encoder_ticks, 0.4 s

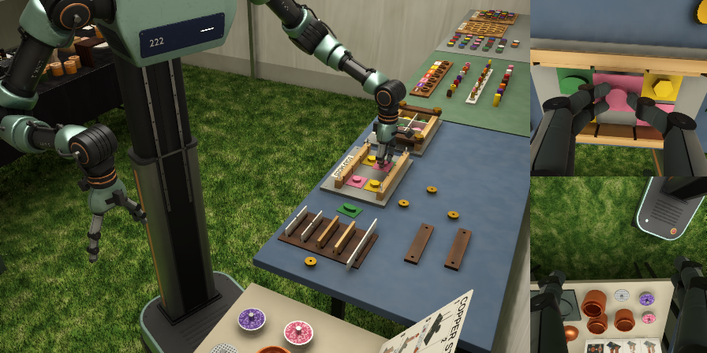R joints -28 33 132 29 -98 -91, 270 -309 192, 0 0 -100, -38 92 0, 126, tips 0 -75 146, 12 74 147, -12 74 147. L joints -12 46 78 46 -70 103, 333 543 73, -1 4 -100, 36 -93 -4, 18, tips 0 17 144, 12 -17 146, -12 -18 146. Torso joints 931. Base. Camera 1141 -540 881, -67 50 -55, 62 79 -4
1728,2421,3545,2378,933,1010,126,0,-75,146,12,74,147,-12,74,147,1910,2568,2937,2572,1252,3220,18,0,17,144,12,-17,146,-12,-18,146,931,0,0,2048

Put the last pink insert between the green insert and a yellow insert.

1728,2421,3545,2379,934,1011,126,0,-75,146,12,74,147,-12,74,147,1925,2547,2909,2555,1260,3202,3,0,-4,134,12,1,139,-12,1,139,931,0,0,2048
